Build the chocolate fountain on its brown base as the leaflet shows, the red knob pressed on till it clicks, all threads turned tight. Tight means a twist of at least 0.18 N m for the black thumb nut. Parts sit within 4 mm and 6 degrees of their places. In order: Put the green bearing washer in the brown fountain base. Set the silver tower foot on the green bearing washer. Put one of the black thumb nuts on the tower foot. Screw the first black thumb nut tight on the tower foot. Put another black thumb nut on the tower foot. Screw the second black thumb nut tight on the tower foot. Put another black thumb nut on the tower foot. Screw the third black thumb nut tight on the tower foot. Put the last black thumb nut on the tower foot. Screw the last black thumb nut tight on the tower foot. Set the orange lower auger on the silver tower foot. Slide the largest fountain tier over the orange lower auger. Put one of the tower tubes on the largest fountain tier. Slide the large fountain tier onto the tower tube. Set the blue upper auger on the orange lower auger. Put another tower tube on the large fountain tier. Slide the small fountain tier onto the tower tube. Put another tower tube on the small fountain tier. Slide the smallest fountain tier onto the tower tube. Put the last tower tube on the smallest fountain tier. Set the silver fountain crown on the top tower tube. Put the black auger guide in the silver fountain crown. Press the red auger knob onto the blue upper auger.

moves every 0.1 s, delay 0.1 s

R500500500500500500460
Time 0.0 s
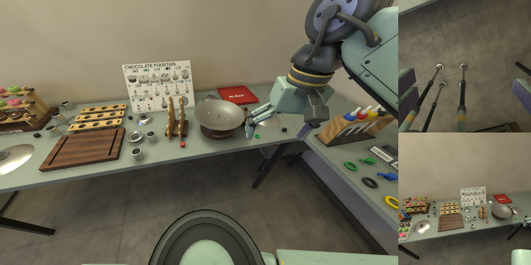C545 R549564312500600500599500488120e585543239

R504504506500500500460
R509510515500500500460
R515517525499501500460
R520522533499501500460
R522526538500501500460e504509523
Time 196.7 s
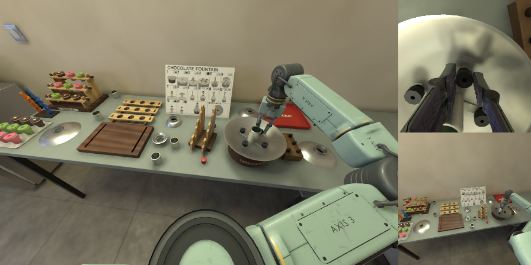C545 R572606363500600500587500451024e586560275

R500499500500557500500
R500499500500560500493
R500499500500558500500
R500499500500559500500e498493500
R500499501500560500500
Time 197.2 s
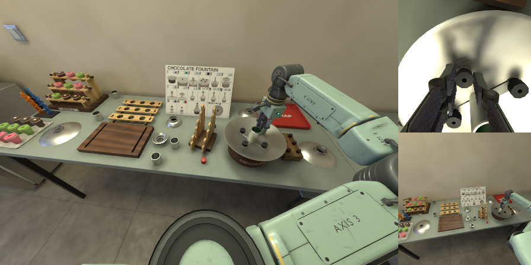C545 R572606363500600500513500401023e585554274

R500499501500558500500
R500499501500560500500
R501499501500559500500
R501499501500558500500
R501499501500560500500e498495501
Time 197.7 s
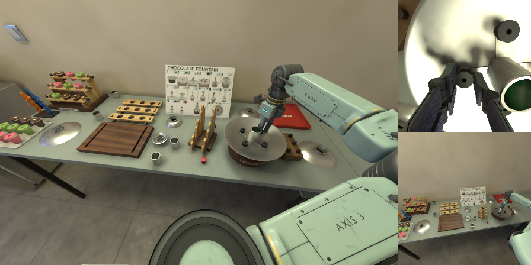C545 R572606363500600500417500445023e584549273

R501499501500559500500e500501501
R501499501500559500500e501504501
R501499501500559500500
R502499501500557499500e499498501
R500500500500485500500e501503500
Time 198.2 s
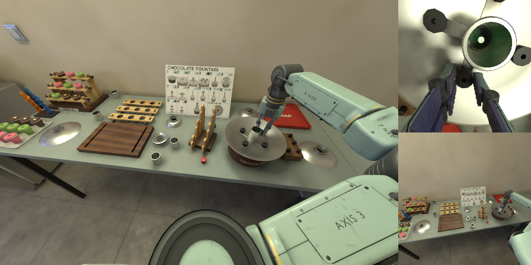C545 R572606363500600500419500558024e583547273

hold
hold
hold
hold
R500499499500512500490
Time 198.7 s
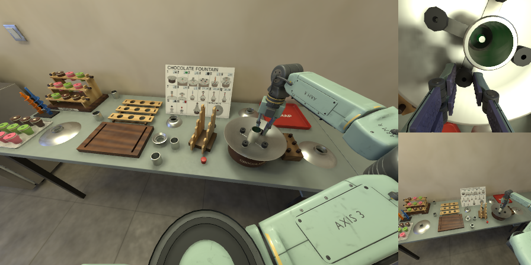C545 R572606363500600500412500547023e583548273

R500499499500523500500
R500499499500525500500e500499499
R500499499500521500500e503508500
R500499499500512500500
R500499499500505500500
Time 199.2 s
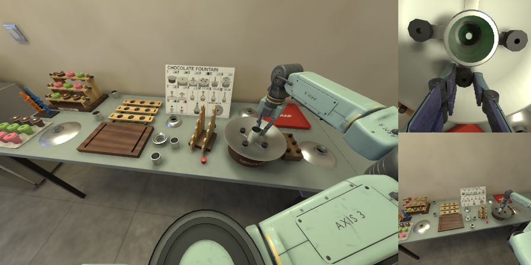C545 R572606363500600500429500570023e584548273

hold
hold
R500499499499501500510
hold
R500500500500501500500
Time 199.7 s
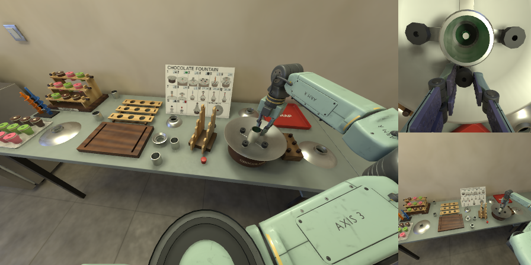C545 R572606363500600500433500574023e584549273

hold
R500495500
R500484500
R499472500500499500500
R498465499499496501500
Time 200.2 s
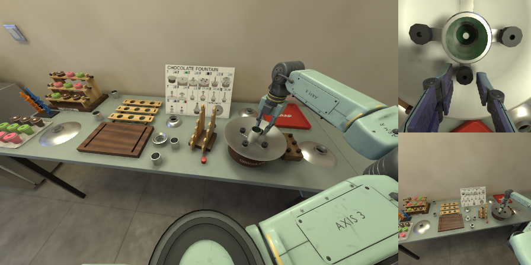C545 R572603363500600500434500575033e583547273

R493464499499492501519
R485469497498486502500
R477477496498483502500
R471484495498482502500
R467489494497482501500
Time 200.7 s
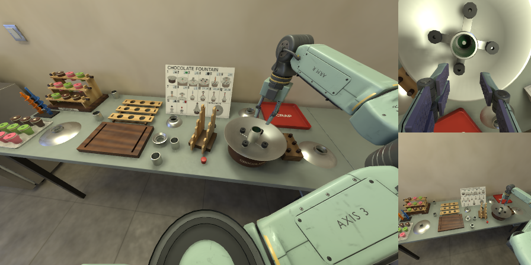C545 R565586362498600498421500561047e580541275

R465493494497482501500
R463496494497482502500
R463498495497482502500
R465499495497482501500
R463500494497482501500
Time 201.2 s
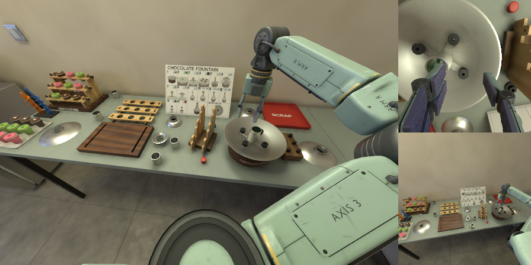C545 R546582358498600492405500531052e577539280

R464502495496482501500
R465503495496482501500
R467503496497482500500
R467503496497482500500
R468503496497482500500
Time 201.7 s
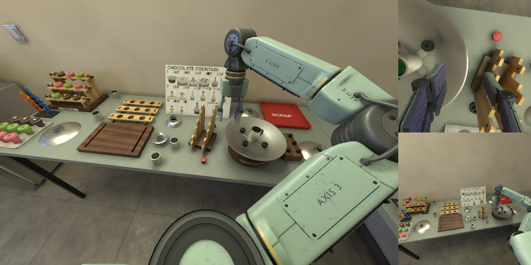C545 R527583355501599485400500496052e573539289

R468504497497482500500
R470504497497482500500
R472504497497482499500
R472504497497482499500
R472504498497482499500
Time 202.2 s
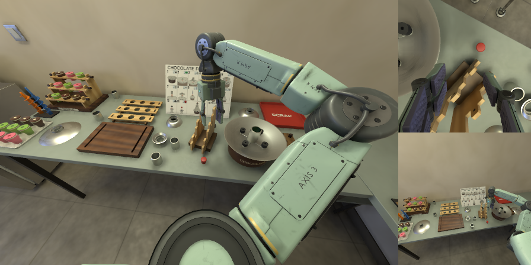C545 R512585353507598481406500466052e566540299

R473505498498482499500
R474505497498482499500
R475505497498482499500
R475505498498482499500
R476505498498482498500
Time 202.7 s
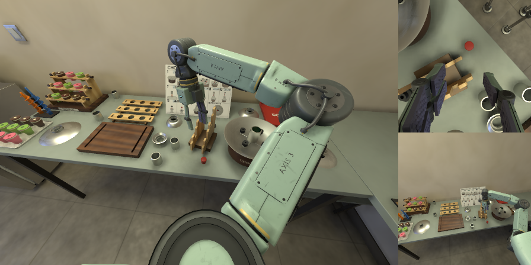C545 R496588352517597481425500433052e557541310

R476504497499482498500
R476504497499482498500
R477504497499482499500
R476505497499482499500
R475505497499482498500
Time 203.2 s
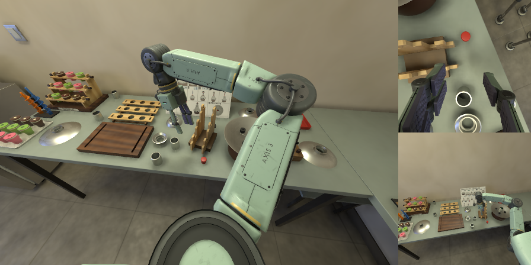C545 R483590350526595486452500412052e546542318

R474505497499482498500
R474505497500484499500
R476504497500486499500
R479504497500489499500
R486503498500493500500
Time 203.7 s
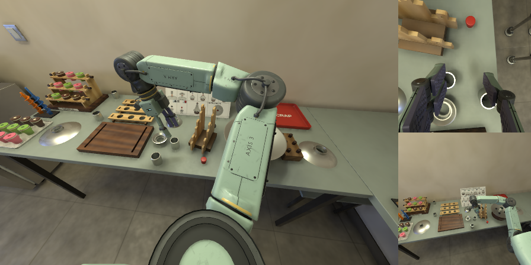C545 R469593348533594494482500402052e534543325

hold
hold
hold
hold
hold
hold
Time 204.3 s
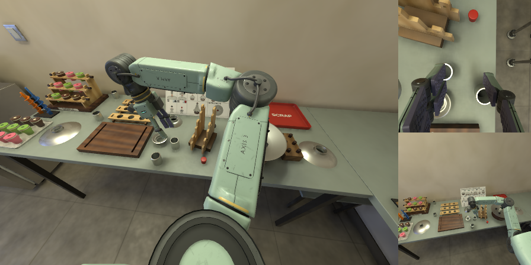C545 R465594348533594496488500401052e532544326

hold
R500501500
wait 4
B501503500
B502506500
B503509500
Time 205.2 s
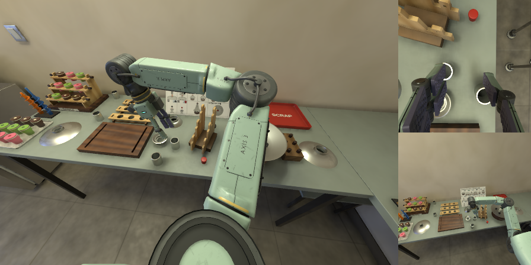C545 R465594348533594496488500401052e532544326

B504512500
B506515500
B507518500
B507521500
B508523500
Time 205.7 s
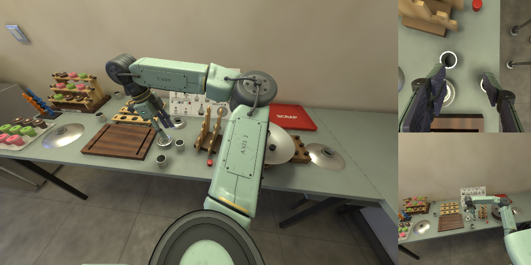C545 R465594348533594496488500401052e532544326

B509526500
B510528500
B511531500
B512533501
B512535501
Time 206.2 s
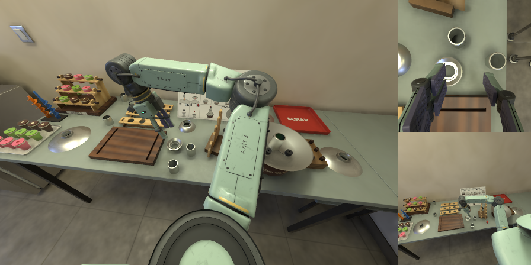C545 R465594348533594496488500401052e534544325

B512536500
B514539500
B515540500
B515541500
B514542500
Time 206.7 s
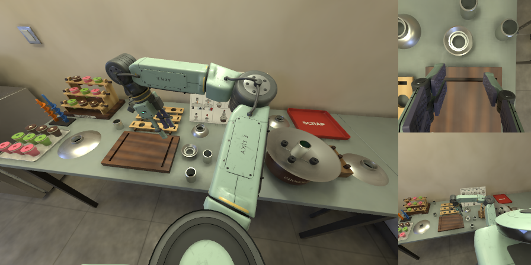C545 R465594348533594496488500401052e534544325

B515543500
B516544500
B516545500
B516545500
B516545500
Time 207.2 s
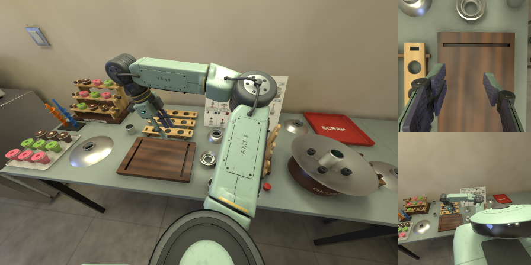C545 R465594348533594496488500401052e532544326

B516545501
B516545501
B515544500
B515544500
B515542500
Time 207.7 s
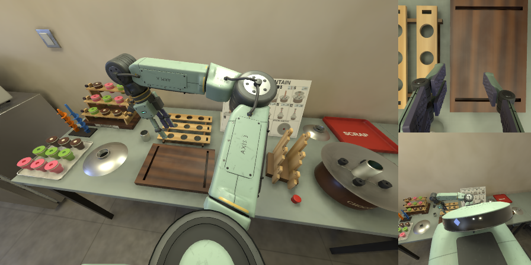C545 R465594348533594496488500401052e534544325

B515542500
B515541500
B514539500
B513537500
B512536500
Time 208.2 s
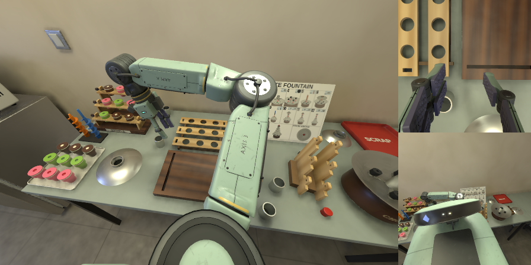C545 R465594348533594496488500401052e534544325

B512533500
B511531500
B510529500
B509527500
B509524501
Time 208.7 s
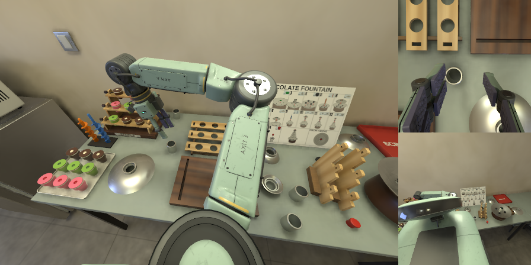C545 R465594348533594496488500401052e532544326

B508521501
B507519500
B505516499
B504513500
B503510500
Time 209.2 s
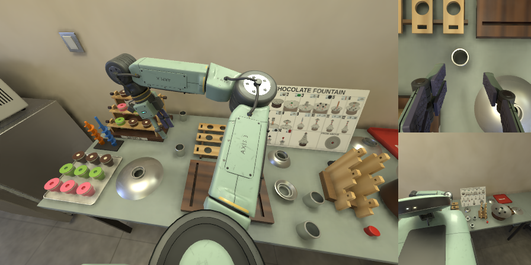C545 R465594348533594496488500401052e533544326

B503507500
B502504500
hold
hold
R488501497500497500500
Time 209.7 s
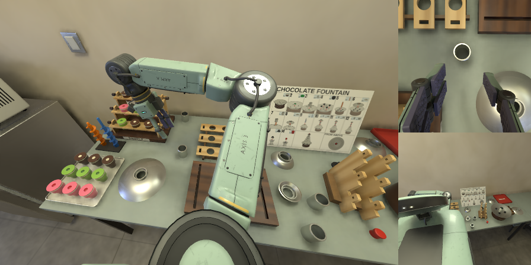C545 R465594348533594496488500401052e532544326

R474503494500493500500
R461505490500489501500
R453506488500485501500
R449506487500482501500
R448506487500481500500
